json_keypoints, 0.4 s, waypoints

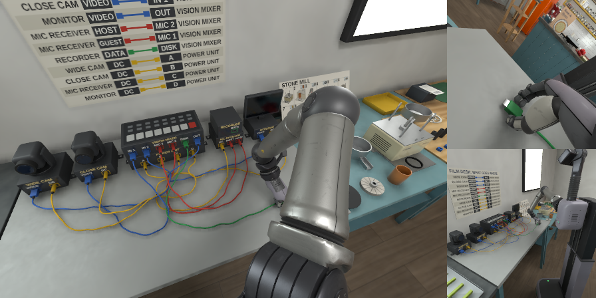R 194 -474 13, -6 -15 -99, -92 39 0, 26, tips 12 20 104, 20 59 106, 6 58 105, -8 34 56. Base. Head -49 45. Camera 103 -64 640, 46 -53 -71, -75 -66 0
{"arm": {"points": [201.2, -456.6, 131.7, 215.1, -483.0, 13.3, 173.2, -465.3, 13.1], "thumb": [12.2, 20.5, 104.3], "index": [19.7, 58.9, 105.6], "middle": [5.5, 58.3, 104.9], "ring": [-8.2, 33.7, 55.7]}, "base": [0.0, 0.0, 0.000], "head": [-0.855, 0.786]}

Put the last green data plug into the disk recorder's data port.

{"arm": {"points": [202.5, -457.6, 130.6, 209.5, -480.7, 12.0, 180.5, -468.5, 12.1], "thumb": [12.3, 27.0, 104.3], "index": [19.7, 49.0, 105.1], "middle": [5.5, 51.3, 105.2], "ring": [-8.2, 33.7, 55.8]}, "base": [0.1, 0.0, 0.000]}
